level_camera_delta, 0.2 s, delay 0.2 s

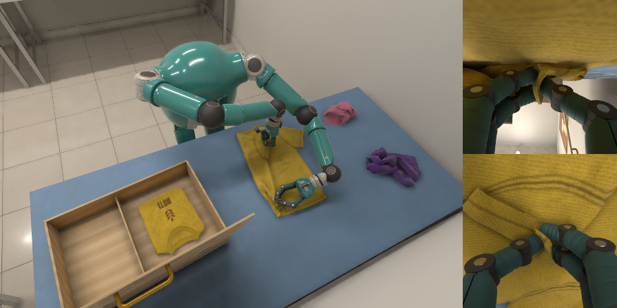R 228 1001 773, 0 100 -1, -37 1 93, 0, tips 0 -4 142, 12 8 145, -12 6 144. L 256 999 471, -84 45 -32, 35 -1 -94, 0, tips 0 8 142, 12 -9 145, -12 -9 144. Base. Camera 1030, 4 82 57, 100 -5 0

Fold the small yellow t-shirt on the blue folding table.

R500500500500500500500t500519488i500481491m500483491 L502499498501500497500t500481489i500517492m500516493 B500500500
